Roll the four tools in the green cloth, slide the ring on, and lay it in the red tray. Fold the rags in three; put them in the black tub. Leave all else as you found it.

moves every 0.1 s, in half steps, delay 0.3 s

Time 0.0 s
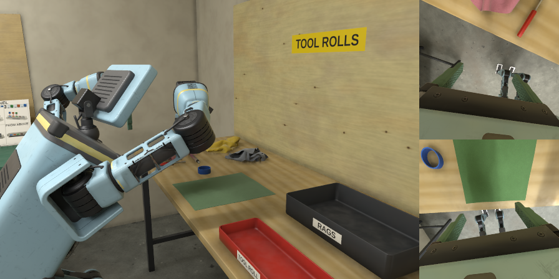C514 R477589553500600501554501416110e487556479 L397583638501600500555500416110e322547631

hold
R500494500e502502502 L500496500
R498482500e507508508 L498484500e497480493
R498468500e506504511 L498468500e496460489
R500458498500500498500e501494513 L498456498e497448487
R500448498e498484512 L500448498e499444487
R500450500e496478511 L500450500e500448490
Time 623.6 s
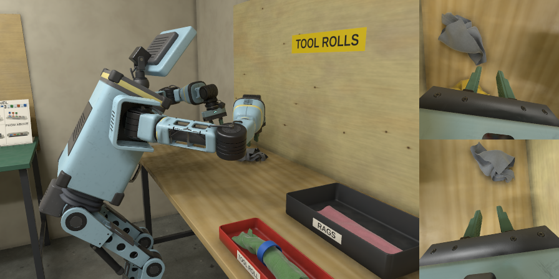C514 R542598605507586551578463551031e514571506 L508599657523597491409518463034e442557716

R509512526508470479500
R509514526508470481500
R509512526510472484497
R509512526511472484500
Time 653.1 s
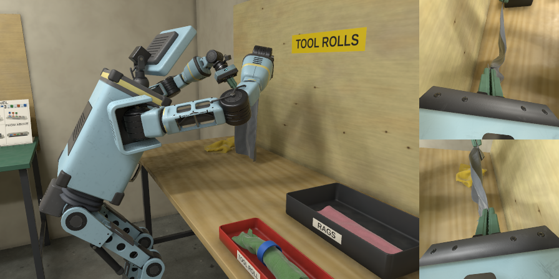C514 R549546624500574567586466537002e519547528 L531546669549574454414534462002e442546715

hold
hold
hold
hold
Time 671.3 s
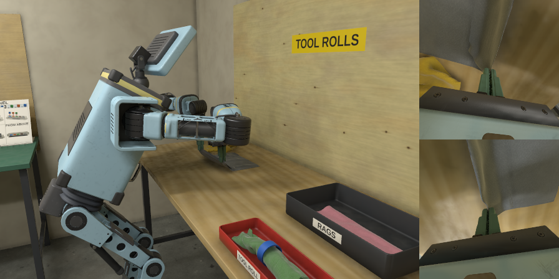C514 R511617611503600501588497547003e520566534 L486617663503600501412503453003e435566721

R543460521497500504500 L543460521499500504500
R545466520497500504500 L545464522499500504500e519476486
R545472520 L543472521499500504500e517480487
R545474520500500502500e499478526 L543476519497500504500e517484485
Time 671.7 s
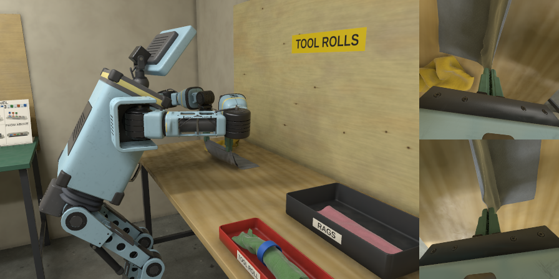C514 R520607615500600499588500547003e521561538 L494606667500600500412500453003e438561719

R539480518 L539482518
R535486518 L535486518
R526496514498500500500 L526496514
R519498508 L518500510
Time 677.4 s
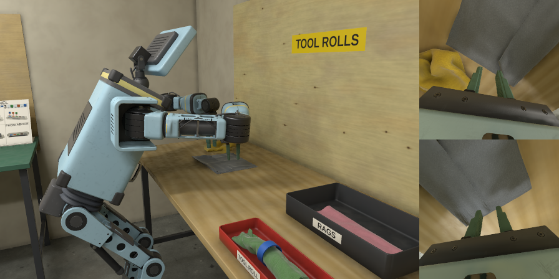C514 R527619617501600500600499500031e520567540 L503617672500600500435501424031e441566717

R545514520500526498500 L544514523500478500500
R545520520500528498500 L542524523500476500500
R541524517500526500500 L541530521500476498500
R534522513500524500500 L531528517500478498500
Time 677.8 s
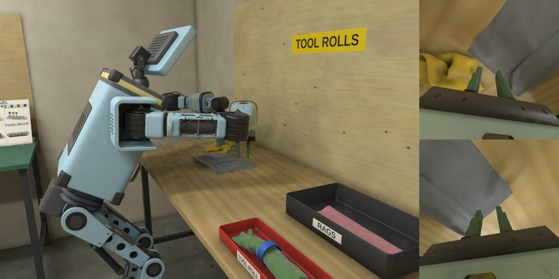C514 R537620622500600500598500480031e520567547 L513618677500600500449500414031e446566713

R523516509500520500500 L522520511500484500500
R511508506 L511510506500490500500
hold
R500500500
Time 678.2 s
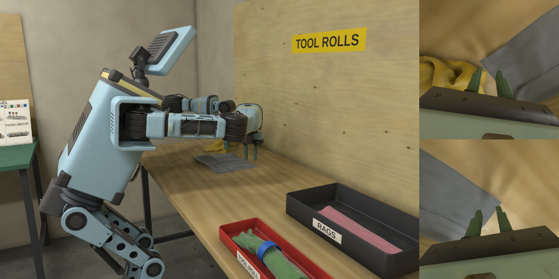C514 R544624624500600499593500464031e519569552 L520624680500600500462500407031e449569709

hold
hold
R500506498 L500506498
R501514496 L503512496
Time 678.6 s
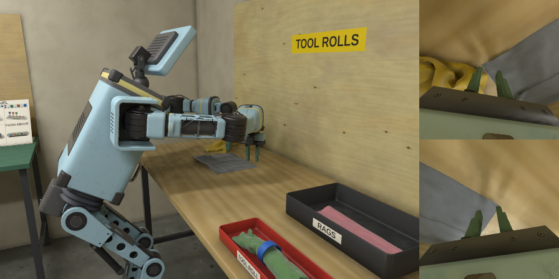C514 R545625625500600499592500462031e519569552 L521624681500600500465500406031e449569709

R501520496 L503518496
R501522496 L502520498
R500518498 L500518498
R502510498 L500512500
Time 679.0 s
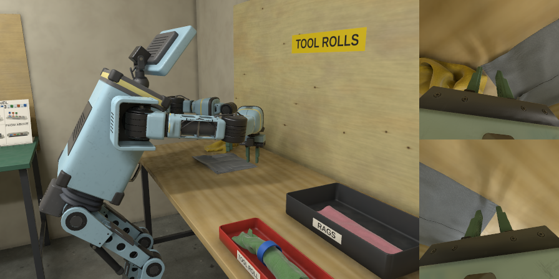C514 R545627624500600499592500462031e519571552 L521626680500600500465500406031e450570709

R502506500 L500506500
R500506500 L500504500
hold
hold
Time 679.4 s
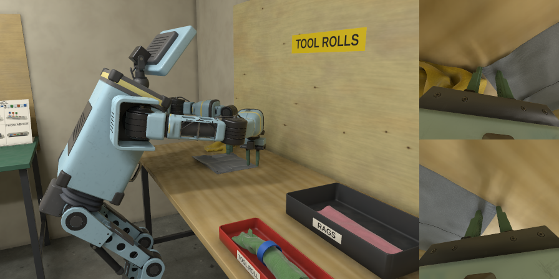C514 R545630624500600499592500462031e518572552 L521629680500600500465500406031e450572708

hold
L499500496
R498500502 L497500493
hold
hold
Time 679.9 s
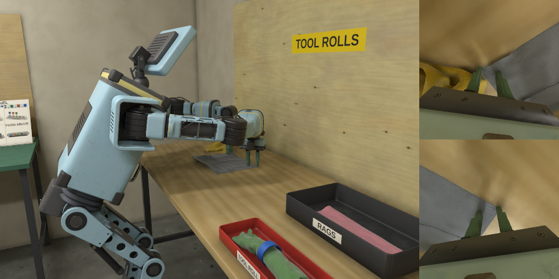C514 R545631624500600499592500462031e518572552 L521630680500600500465500406031e450572708

hold
R500502500 L500502500
R500504500 L500504500
R500506500 L500506500
R500508500500502500497 L500508500
L500510500
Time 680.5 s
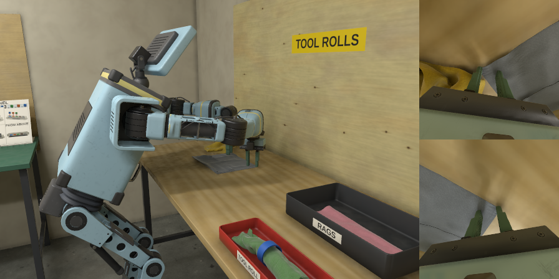C514 R545631624500600499592500462031e518573552 L521630679500600500465500406031e450572708

R500510500500500500500
R500510500500500500497 L500508500500500500495
hold
R500508498
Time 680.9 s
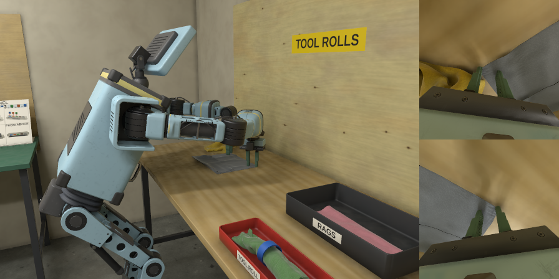C514 R545631624500600500592500461029e518573552 L521630679500600500465500406031e450572708

hold
R500508500500500500496 L500508500500500502496
L498508500
R498508500500500502496 L498508498500500500495
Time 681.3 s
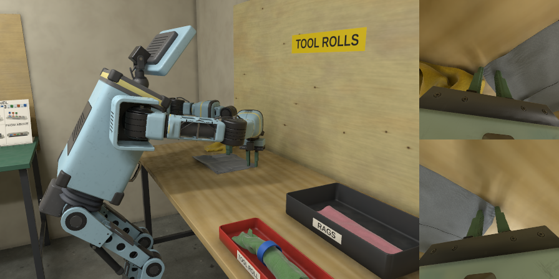C514 R545631624500600500592500461026e518573552 L521630679501600500465500406026e450572708

R496508501 L499508496
R496508501500500500495 L498508498500500502496
R496508501 L497508495
R496508499500500500497 L497508495500500500496
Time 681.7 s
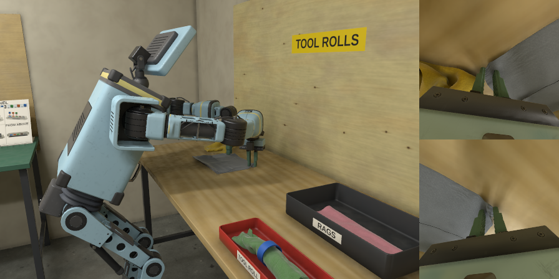C514 R545631624500600500592500461018e518573552 L521630679501600500465501406018e449572708

R496508501
R496508501500500502495 L498508498500502502495
R496508501500500502495 L499508496500502502495
R498510500 L498508498
